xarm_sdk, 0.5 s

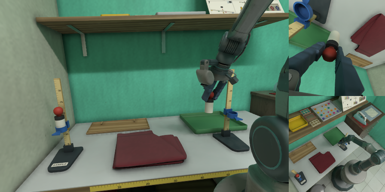R 421 -130 1028, 42 5 -91, 2 100 6, 34. Base. Camera -111 369 1196, 92 -34 -21, -35 -93 -4
arm.set_servo_cartesian([420.6, -129.8, 1027.9, 175.9, 24.5, 177.3])
arm.set_gripper_position(320)
base.move(0.0, 0.0, 0.0)

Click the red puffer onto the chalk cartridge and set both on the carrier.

arm.set_servo_cartesian([368.1, -219.5, 1041.6, 179.4, 29.9, 167.4])
arm.set_gripper_position(0)
